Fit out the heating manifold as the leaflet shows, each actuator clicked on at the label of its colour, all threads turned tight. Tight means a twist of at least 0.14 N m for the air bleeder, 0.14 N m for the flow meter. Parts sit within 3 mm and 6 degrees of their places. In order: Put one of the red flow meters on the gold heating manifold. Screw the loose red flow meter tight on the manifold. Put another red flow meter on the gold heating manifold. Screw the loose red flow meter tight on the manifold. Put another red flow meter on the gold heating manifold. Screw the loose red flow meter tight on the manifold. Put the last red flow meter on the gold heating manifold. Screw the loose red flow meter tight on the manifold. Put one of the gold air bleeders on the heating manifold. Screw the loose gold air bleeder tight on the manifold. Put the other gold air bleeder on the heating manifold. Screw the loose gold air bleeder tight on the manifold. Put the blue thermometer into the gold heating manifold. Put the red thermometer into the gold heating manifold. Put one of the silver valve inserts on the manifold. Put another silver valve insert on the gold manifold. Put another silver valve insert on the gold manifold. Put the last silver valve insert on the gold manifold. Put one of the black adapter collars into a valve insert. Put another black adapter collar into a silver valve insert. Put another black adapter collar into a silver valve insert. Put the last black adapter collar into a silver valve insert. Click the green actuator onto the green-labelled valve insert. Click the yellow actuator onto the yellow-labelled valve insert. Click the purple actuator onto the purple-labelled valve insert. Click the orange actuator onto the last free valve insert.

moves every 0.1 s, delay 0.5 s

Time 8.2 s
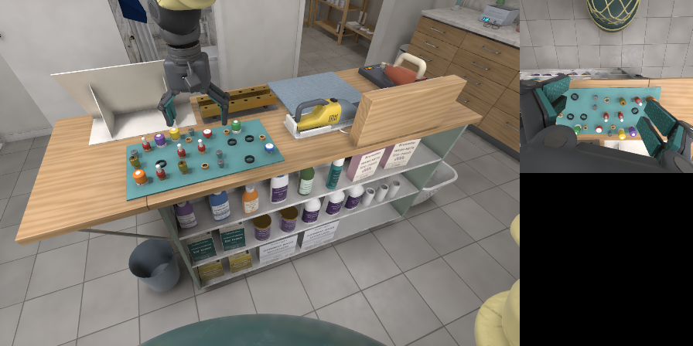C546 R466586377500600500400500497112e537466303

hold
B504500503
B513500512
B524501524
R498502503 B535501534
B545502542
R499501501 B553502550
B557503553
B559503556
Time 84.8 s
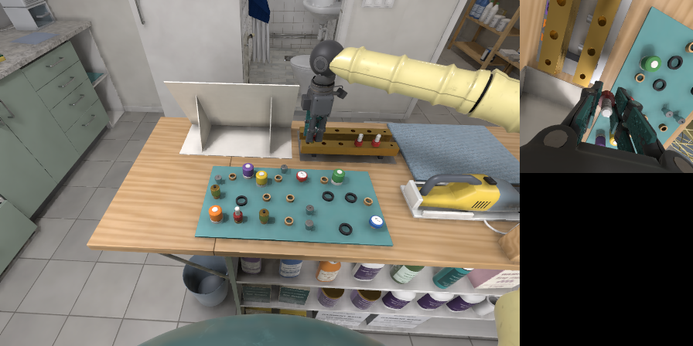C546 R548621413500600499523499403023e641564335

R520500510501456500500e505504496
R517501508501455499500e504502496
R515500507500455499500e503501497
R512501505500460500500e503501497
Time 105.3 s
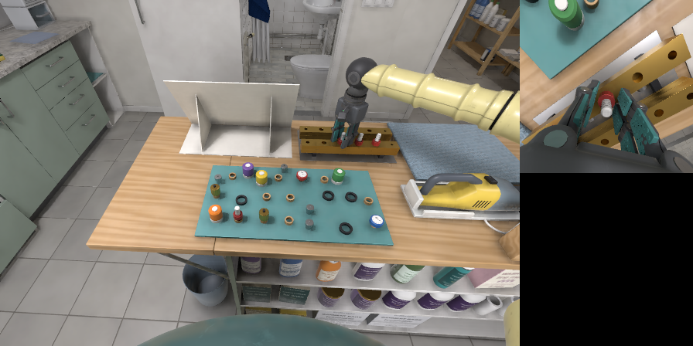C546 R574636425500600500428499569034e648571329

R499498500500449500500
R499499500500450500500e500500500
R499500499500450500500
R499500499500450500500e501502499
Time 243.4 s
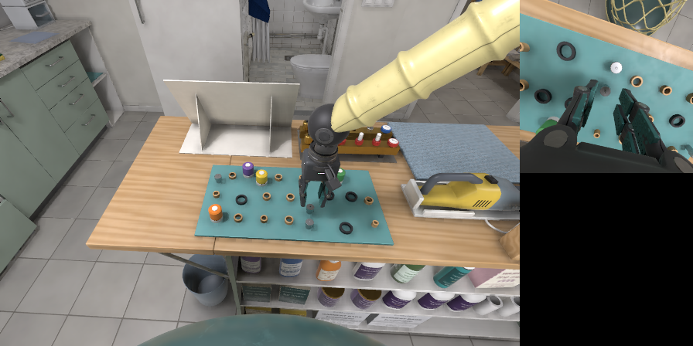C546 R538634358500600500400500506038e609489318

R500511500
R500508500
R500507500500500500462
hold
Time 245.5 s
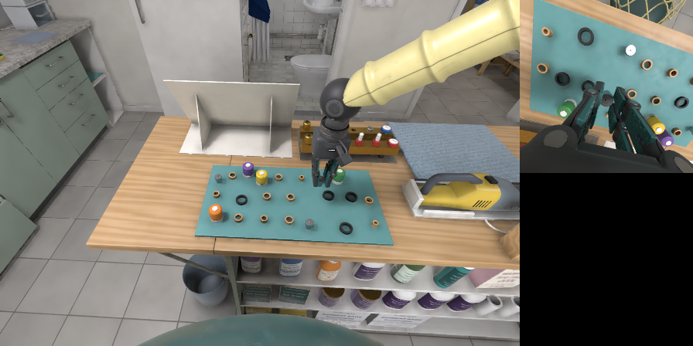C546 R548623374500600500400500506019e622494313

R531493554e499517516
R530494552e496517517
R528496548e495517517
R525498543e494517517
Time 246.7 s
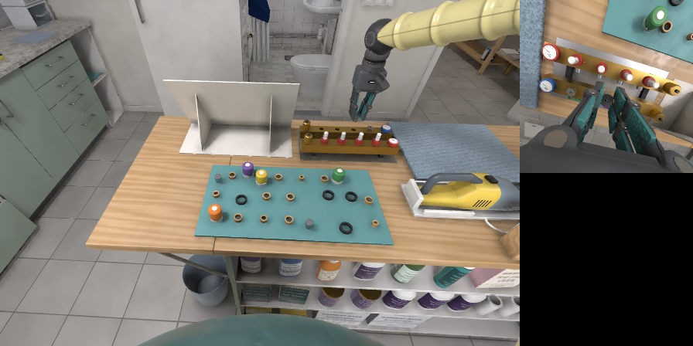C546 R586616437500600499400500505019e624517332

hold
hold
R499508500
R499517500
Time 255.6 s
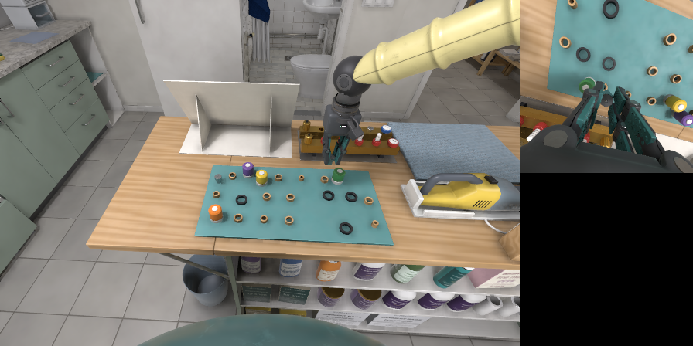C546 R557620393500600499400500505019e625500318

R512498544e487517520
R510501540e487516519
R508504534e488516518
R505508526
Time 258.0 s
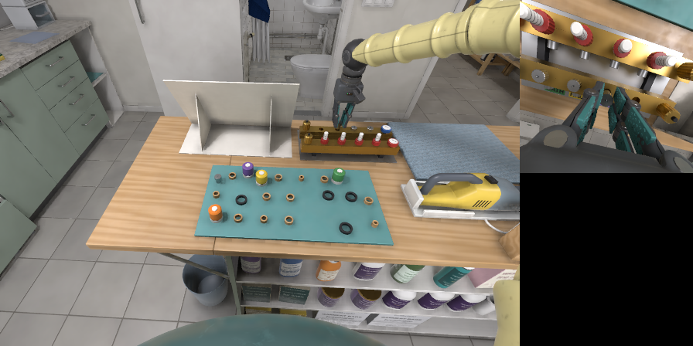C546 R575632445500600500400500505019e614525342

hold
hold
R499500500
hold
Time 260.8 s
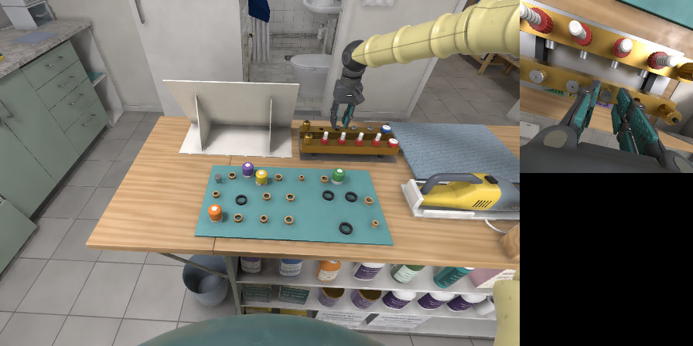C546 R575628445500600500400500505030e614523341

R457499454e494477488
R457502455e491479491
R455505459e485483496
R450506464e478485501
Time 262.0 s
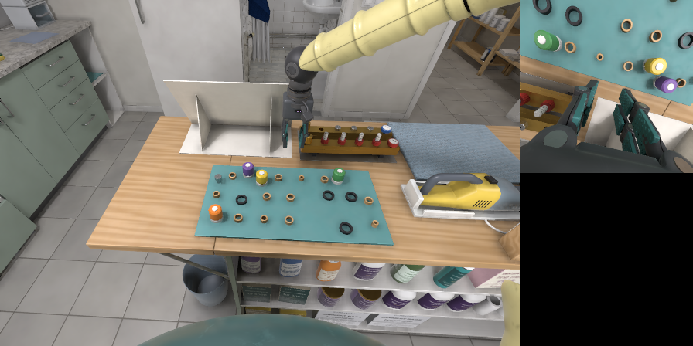C546 R522623404501600500400501505038e595500335

R454506487e465502506
R459506488e468503505
R464507490e472503504
R470508492e476504504
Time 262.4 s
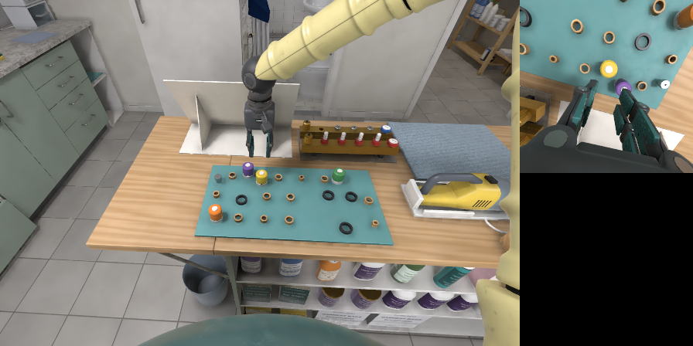C546 R497626397501600500400501505038e576499340

R475507493e480504503
R480507494e484504503
R487508496e489505503
R493508498e493504502
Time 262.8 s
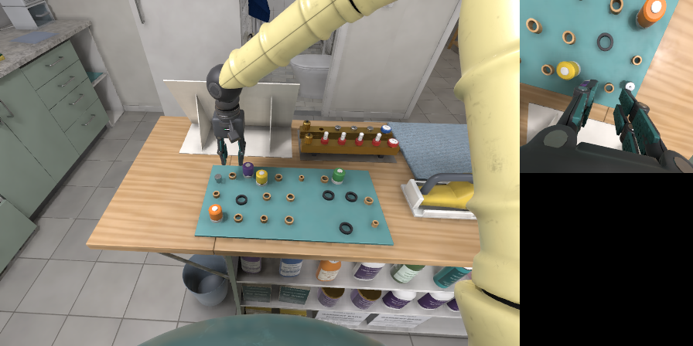C546 R478629392501600500400501505038e560500342

R498505499e497502501
hold
hold
hold
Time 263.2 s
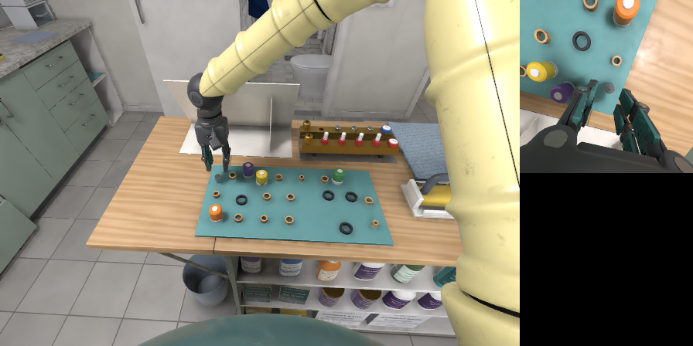C546 R469633390500600500400500505038e553502344

R500506500
R500512499
R500515499
R500515500e497508505
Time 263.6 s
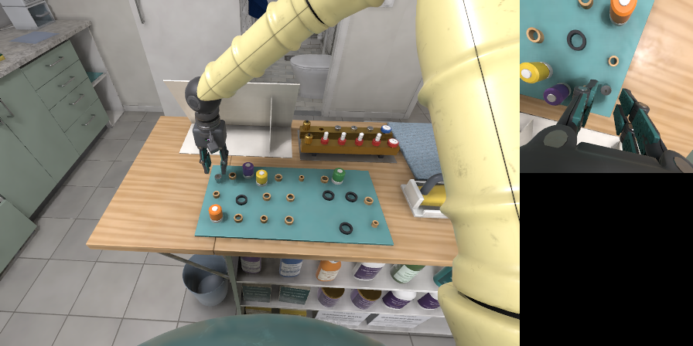C546 R468634390500600500400500505038e552502344

R500514500e498508505
R501512500e497506504
R500509500e497504502
R500506499501500500462e498503501
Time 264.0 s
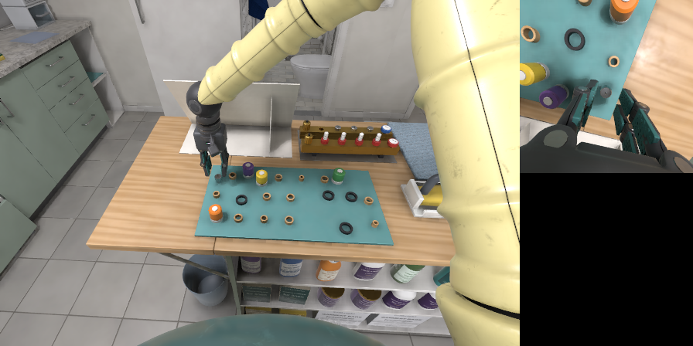C546 R469638389500600500400500505038e550504345

Re500501501
R500500500
hold
hold
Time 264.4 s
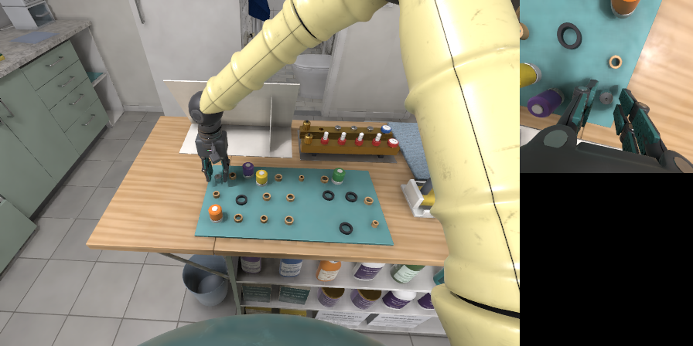C546 R469644389500600500400500505038e549507347

hold
R500488500
R501476500
R503468500
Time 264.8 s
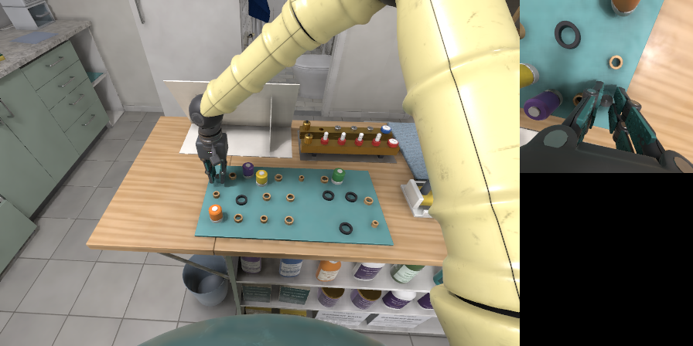C546 R469645389500600500400500505020e549508347

R507467501e517486491
R520469506
R536475511
R549480515e544493492
R557485516e549497493
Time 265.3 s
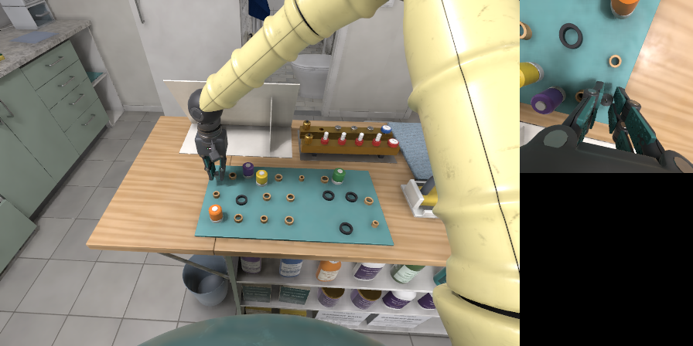C546 R469638389500600501400500505019e552503344

R561489517e549498492
R561491518e547500491
R560493517e544503490
R562494518e543504489
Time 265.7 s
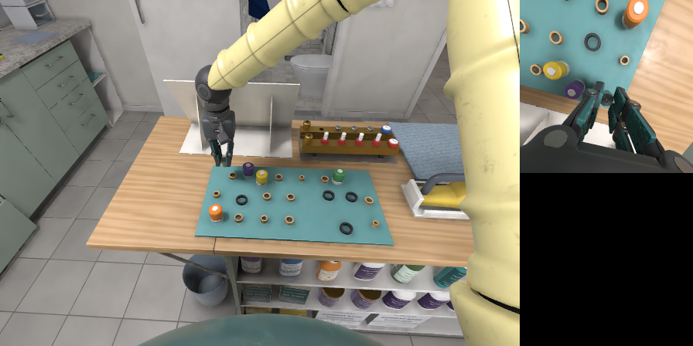C546 R481625393500600501400500505019e567497340

R562494518e542505488
R561493519e540507489
R559493522e535509490
R555494527e529512494
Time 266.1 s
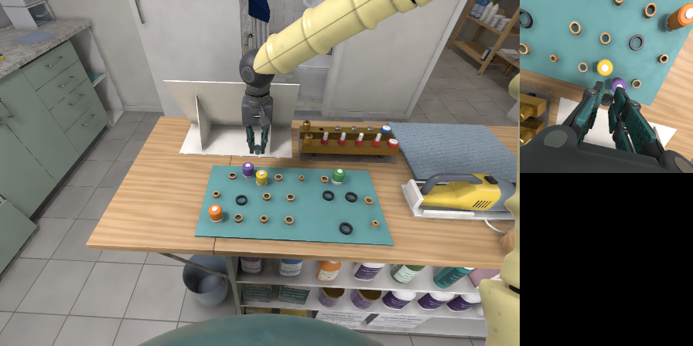C546 R507621400499600500400499505019e589498336

R546495536e519515502
R536496543500500499500e507517510
R525498545e497518515
R516500543e491519518
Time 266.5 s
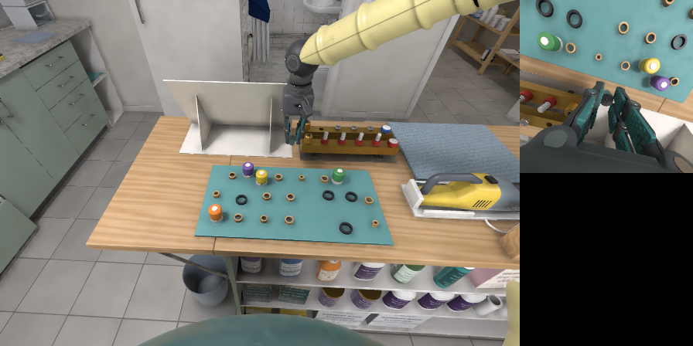C546 R535618409499600500400499505019e607501330

R511502539e488518518
R508505534e488518517
R505508527e490516515
R504510520e493514512
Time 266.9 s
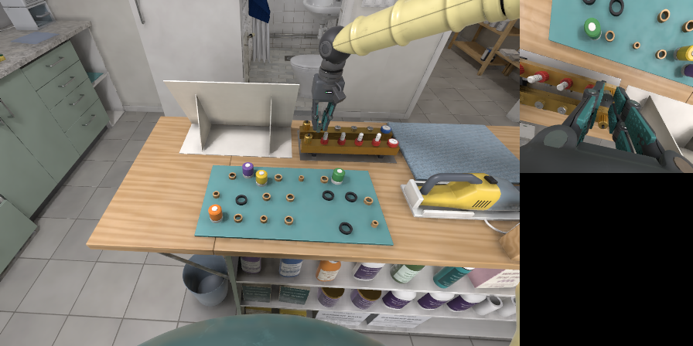C546 R554616425499600500400499505019e612509333

R502511512
R499509506
R498505501
R499501500
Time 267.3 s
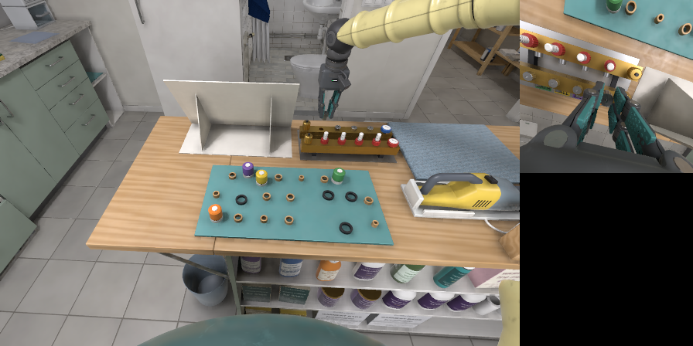C546 R559617441500600499400500505019e608516341

hold
hold
R499508500
R499517499
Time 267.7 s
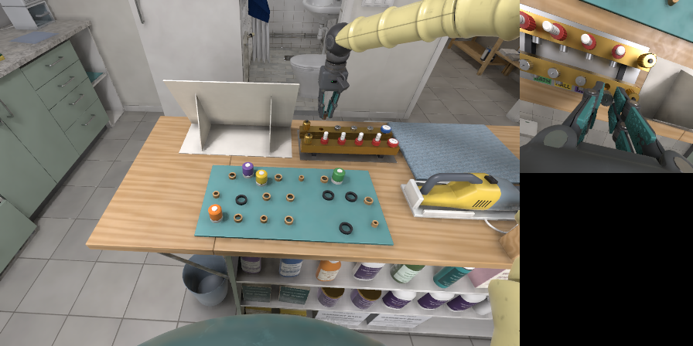C546 R560622446500600500400500505019e606520343

R499520499
R500517500
R500512500
R499507500
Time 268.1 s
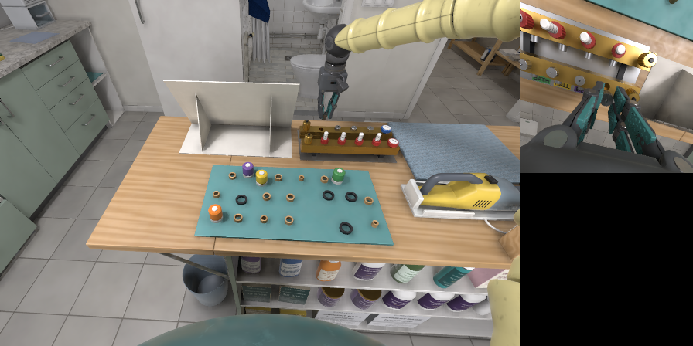C546 R560623446500600500400500505019e606520344

R499504499
R500504499
R500504500
R500504500
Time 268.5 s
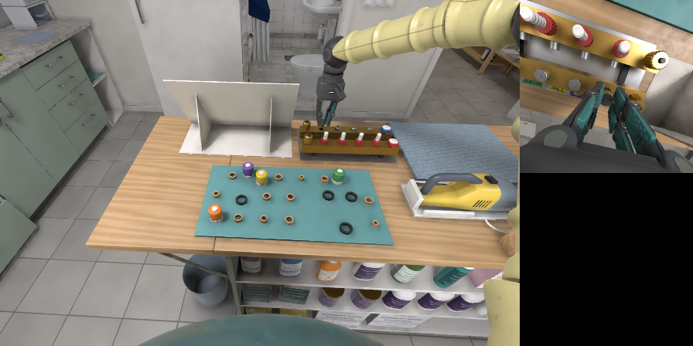C546 R560631446500600500400500505019e606524345

hold
hold
hold
R499503500e502504501
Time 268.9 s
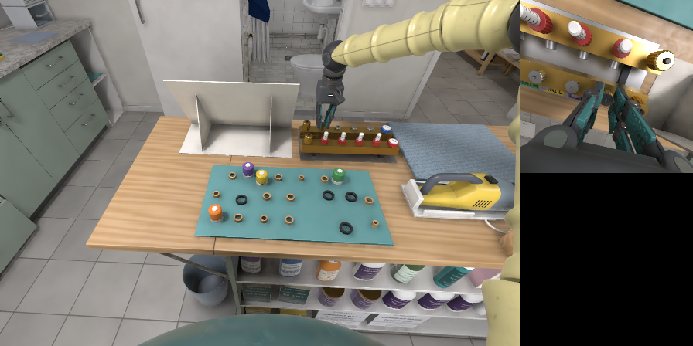C546 R560633446500600500400500505019e605524346

R499507500e502506502
R500507500
R500504499500500500511
R499501499
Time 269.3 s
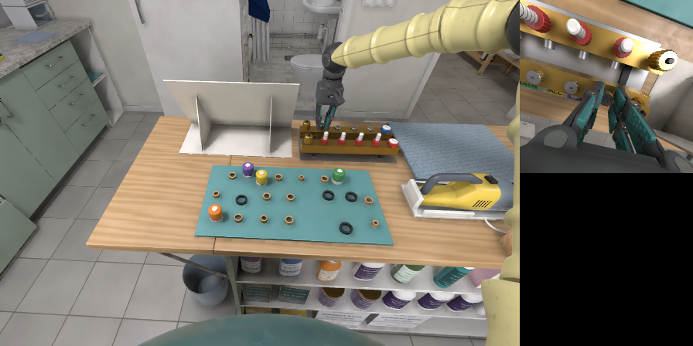C546 R560633446500600500400500505019e605525346

hold
hold
hold
hold
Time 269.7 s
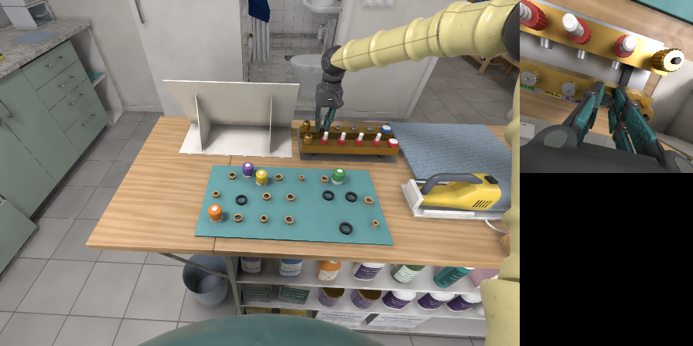C546 R560636446500600500400500505019e606526347

hold
hold
hold
hold
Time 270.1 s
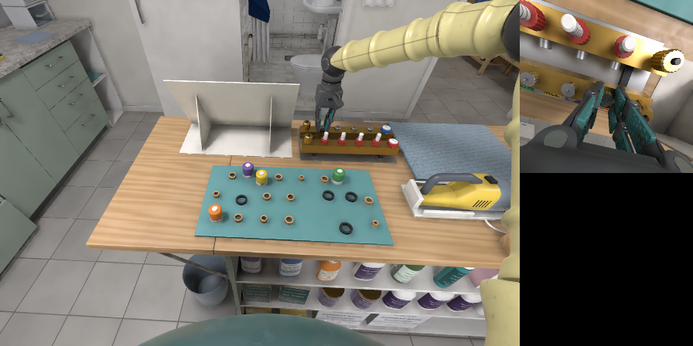C546 R560636446500600500400500505020e606526347

R500488500
R500476499500499500500
R500468496500496500500
R501467491500493500517e510485488
R503473478500488500500e519484482
R507483463500484500500e527482475
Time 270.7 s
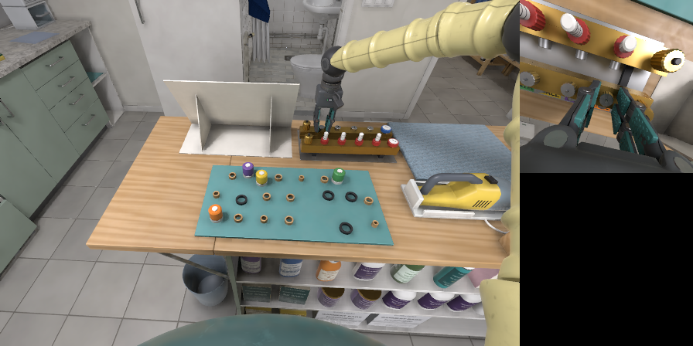C546 R560636445500600500400500505030e606526346

R510492449499483500500e535482469
R511498439499483500500e539484466
R511504436499482500500e539488464
R511507436499482500500e538493464
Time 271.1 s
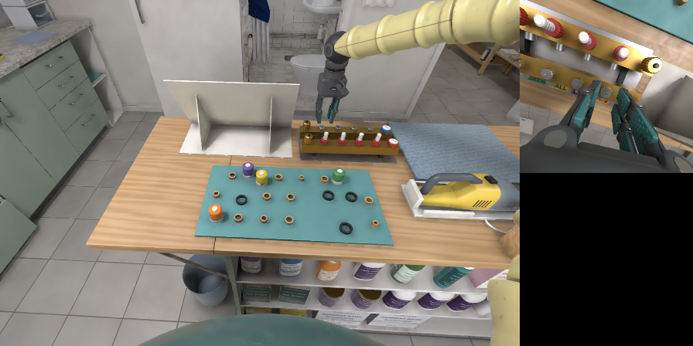C546 R561622443500600501400500497037e611518340

R510508438499483500500e536497466
R509508441499483500500e534500468
R509509448499482500500e530504472
R508511454499483500500e526506476
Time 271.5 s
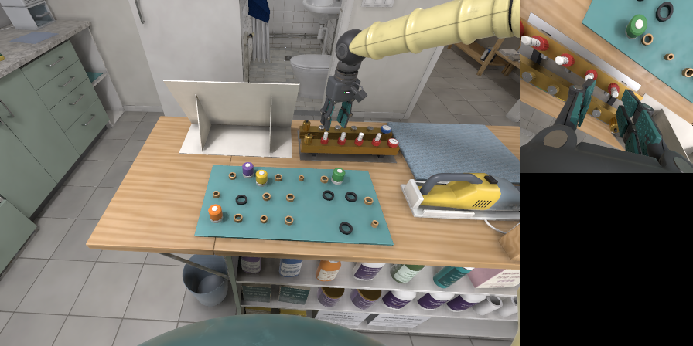C546 R565620419500600501404500471047e627511325

R506513460499486500500e521507481
R505514466499490500500e516507485
R504514474499495500500e511506490
R503514481e507505495
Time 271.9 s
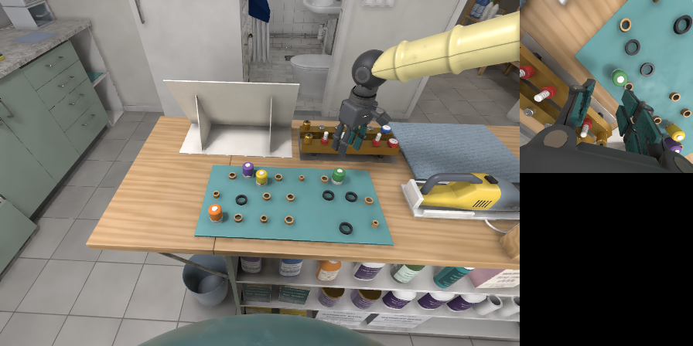C546 R569623393500600501416501446047e642511311

R502513489e503505500
R501511495499500500500e500504503
R500506498e499502503
Re500501501
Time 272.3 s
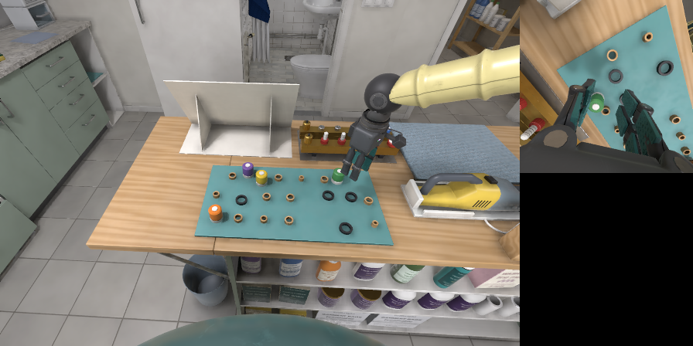C546 R572629377500600501427501431047e649513303

hold
hold
R499508500
R498516500
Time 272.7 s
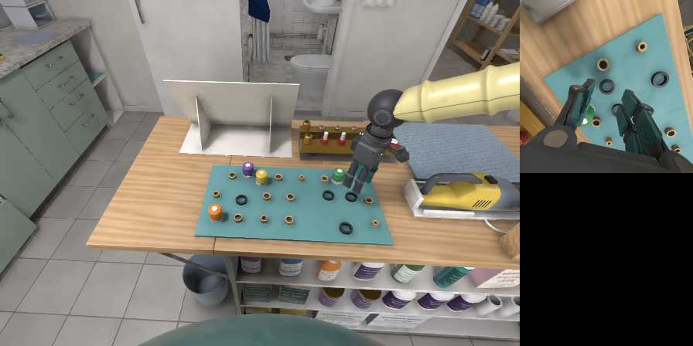C546 R573634372500600500427500431047e650515303

R499520499e495507511
R499521499e497508510
R499519500e497508510
R499516500e498507508
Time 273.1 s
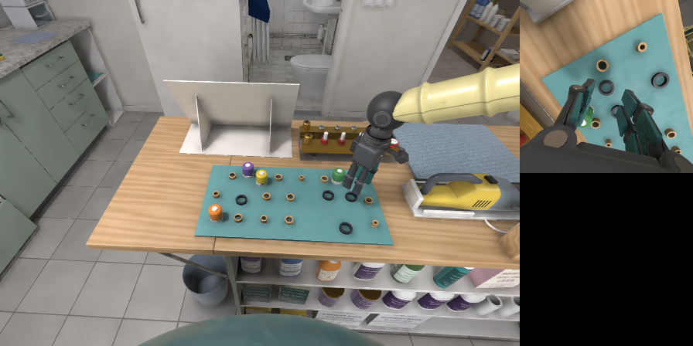C546 R573635373500600500427500431047e650515304

R500512500e498505506
R500508499500500500460e499503504
R499504500500500500460e500502502
R499501500500500500460
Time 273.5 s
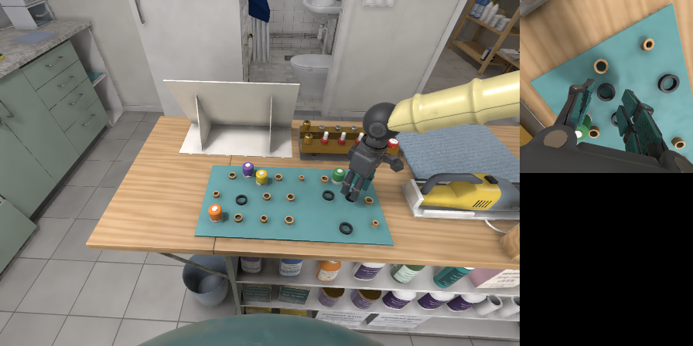C546 R573644372500600500427500431047e648518309

R500500500500500500490
R500500500500500500490
R500500500500500500490
hold
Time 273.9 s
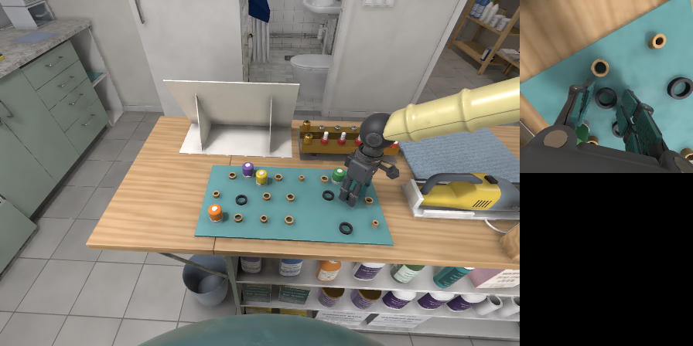C546 R573649372500600500428500431035e648520311

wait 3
R499489500
R499478500
R500470501500503499500e505489486
R502467504500507499500
R506469515500511500500
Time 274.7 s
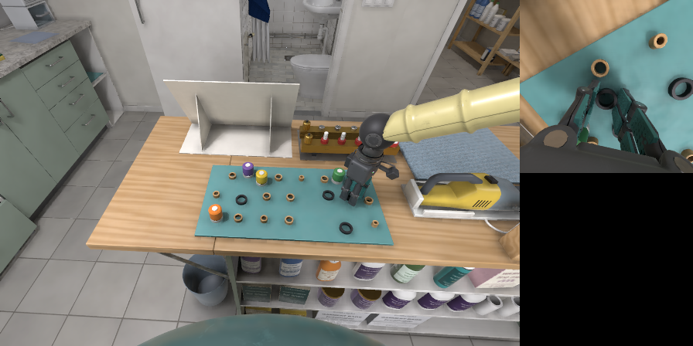C546 R573649372500600500428500431033e648520311

R511473527500514500500
R517477540500515500500e495496503
R521479549500515500500e493500509
R524483552500514499500e490501514
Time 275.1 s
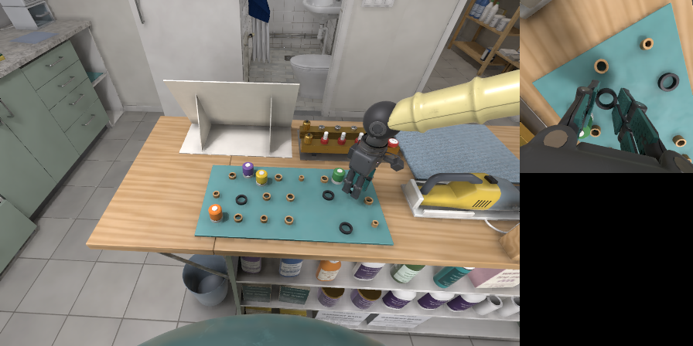C546 R573637373500600500424500435033e649515305

R524486554500515499500e487502518
R523488554501515499500e485503520
R523489553501515499500e484504521
R522491550501515500500e484506522
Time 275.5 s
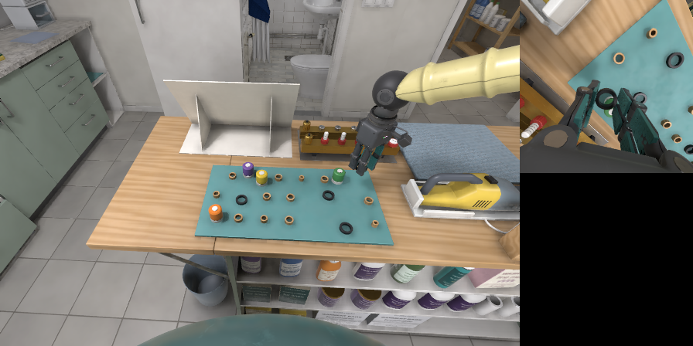C546 R581626389499600500412499453033e647513306

R521493546501515500500e484507522
R519495542501515499500e483507521
R517497537501514499500e484508520
R514500533501512499500e485510519
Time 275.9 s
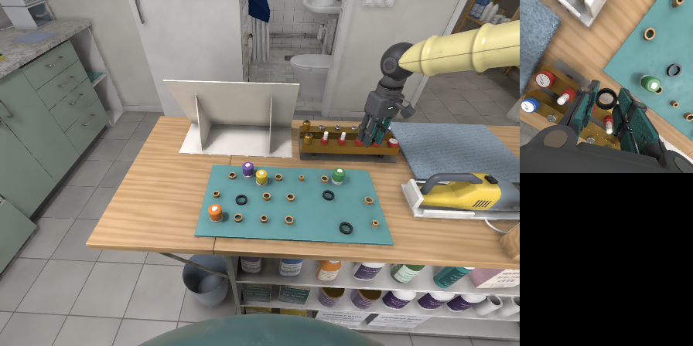C546 R591620413500600499403500474033e641515315

R512503528501508499500
R510507522501504499500
R507509517
R504510510
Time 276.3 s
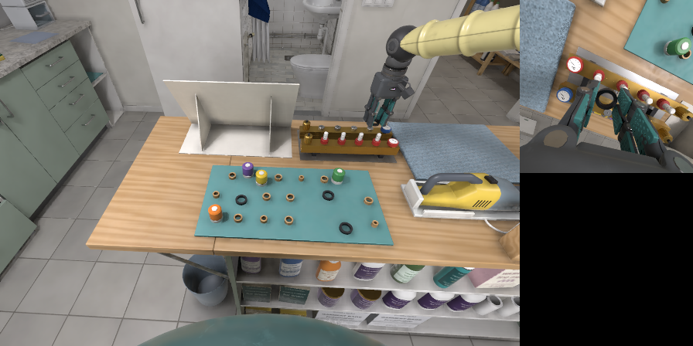C546 R600618432499600499400499497033e634518324

R501509504
R500505500
hold
hold
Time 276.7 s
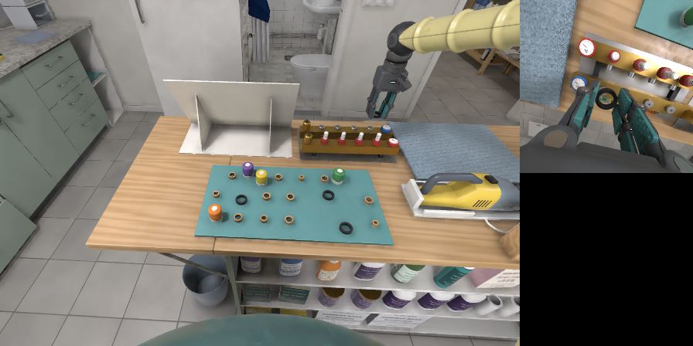C546 R605620442500600500400500505033e629523331

hold
R499508500
R499516499
R499520499e502510504
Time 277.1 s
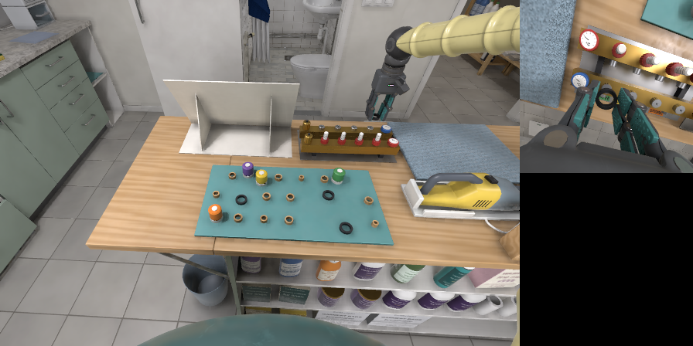C546 R605623443500600500400500505033e629525332

R500518499
R500513499
R499506500
R498504500
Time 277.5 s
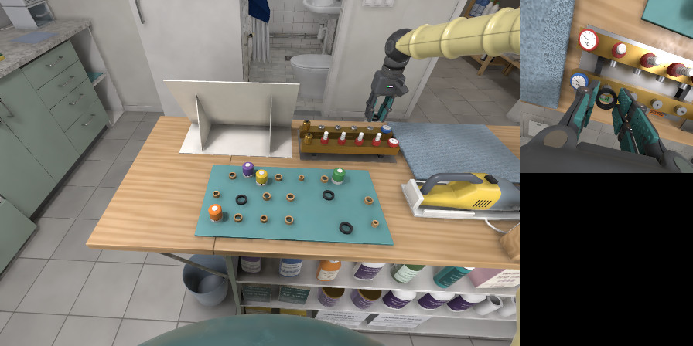C546 R605626443500600500400500504033e629526333

R499504500
R500504499
R500504499
hold
